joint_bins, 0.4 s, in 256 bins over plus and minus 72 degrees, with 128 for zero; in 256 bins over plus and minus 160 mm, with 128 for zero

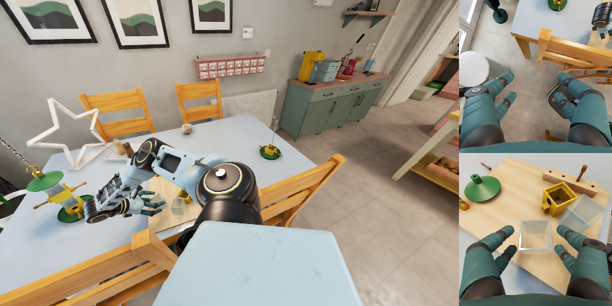R joints 76 40 -118 64 74 -94 -115, 434 -452 68, -40 -61 -68, -83 55 0, 64, tips 19 -40 131, 19 40 131, -19 40 131, -19 -40 131. L joints 91 43 -61 102 90 -93 104, 516 117 439, 32 -32 -89, -71 -71 0, 65, tips 18 41 131, 19 -40 131, -19 -40 131, -19 40 131. Torso joints 750. Base. Head -85 40. Camera 62 -85 691, 7 -77 -64, -100 -9 0

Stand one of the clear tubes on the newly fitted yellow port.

127 128 128 127 128 129 128 148 128 128 128 128 128 128 128 128 128 128 128 128 128 128 128 128 128 128 128 150 128 128 128 128 128 128 128 128 128 128 128 128 128 128 128 128 128 128
